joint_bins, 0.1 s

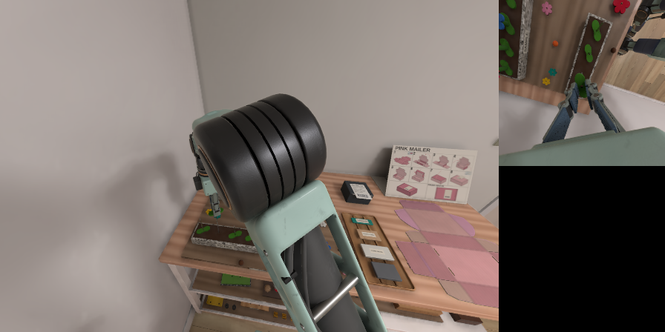R joints -63 30 -23 91 12 61 89, 387 382 218, 0 0 -100, -78 -63 0, 17. Torso joints 387. Base. Camera 5 156 720, 79 19 -58, 24 -97 0

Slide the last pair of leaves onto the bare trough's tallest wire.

128 128 128 129 128 127 128 25 128 128 128 128
